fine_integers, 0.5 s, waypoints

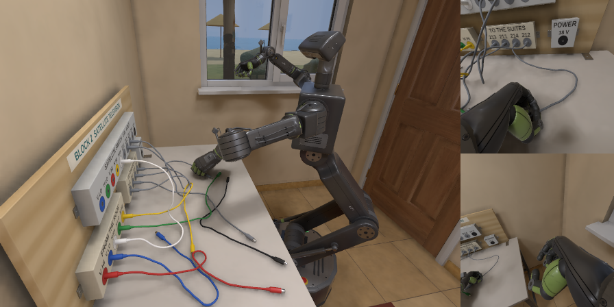R 449 -250 367, 5 70 -71, 100 -9 -1, 10, tips 17 29 106, 17 64 108, 6 43 74, -10 40 66, -22 39 60. L 496 223 -1, 42 -28 -86, -56 -83 0, 0, tips 17 -40 107, 19 -51 107, 7 -44 74, -10 -40 66, -21 -39 59. Base. Camera 56 1074 574, 28 -85 -45, -94 -33 3
44911,-25043,36732,-18520,-16896,-7499,959,1725,2920,10625,1748,6437,10820,617,4321,7426,-959,3992,6597,-2168,3935,5959,49572,22267,-147,27677,-8433,7450,0,1716,-4013,10654,1935,-5142,10701,664,-4371,7370,-988,-4006,6606,-2094,-3897,5923,0,0,0

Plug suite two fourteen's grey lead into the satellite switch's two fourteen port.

45111,-25114,36626,-18519,-16882,-7489,999,1732,2902,10627,1727,6420,10808,581,4355,7368,-962,3985,6593,-2155,3936,5968,54562,18609,700,27669,-8448,7416,0,1794,-4448,10347,2018,-4808,10510,665,-4378,6860,-986,-4004,6187,-1997,-3899,5587,0,0,0
